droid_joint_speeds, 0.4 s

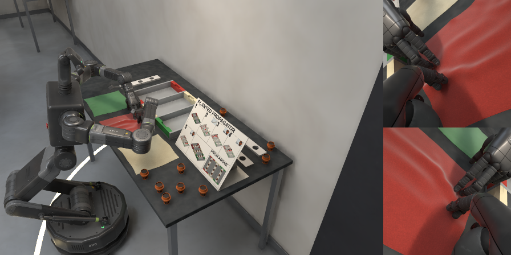R joints 89 29 -81 100 100 -67 -35, 440 3 18, 1 -5 -100, -20 98 -5, 96, tips 15 -12 123, 24 106 124, 6 101 126, -10 40 66, -22 39 60. L joints 84 63 -77 122 96 -61 -24, 404 168 19, -1 5 -100, -21 98 5, 96, tips 15 12 123, 24 -105 124, 6 -103 126, -10 -40 66, -21 -39 60. Torso joints 178. Base. Camera 140 -1580 1157, 29 76 -59, 93 -36 1

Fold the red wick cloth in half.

[0.00, -0.03, 0.00, 0.00, -0.01, 0.00, 0.02, 0.00, 0.000, 0.000, 0.000, 0.000, 0.000, 0.000, 0.000, 0.007, -0.003, 0.000, 0.000, 0.000, 0.000, 0.000, 0.000, 0.01, -0.03, 0.00, 0.00, -0.02, 0.00, 0.03, 0.00, 0.000, 0.000, 0.000, 0.000, 0.000, 0.000, 0.001, -0.005, -0.003, 0.000, 0.000, 0.000, 0.000, 0.000, 0.000, 0.000, 0.000, 0.000, 0.000]
